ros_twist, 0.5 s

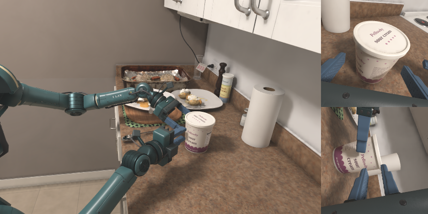R 657 71 1026, 80 60 0, 0 1 100, 26. L 710 182 1006, 70 -59 -40, -64 -77 1, 110. Camera 433 -560 1447, 20 88 -44, 98 -20 5

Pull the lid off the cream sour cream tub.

right_twist: {linear: {x: 0.000, y: 0.000, z: 0.000}, angular: {x: 0.00, y: 0.00, z: 0.00}}
right_gripper: {position: 0.026}
left_twist: {linear: {x: 0.059, y: -0.059, z: -0.072}, angular: {x: -0.02, y: -0.02, z: 0.00}}
left_gripper: {position: 0.110}
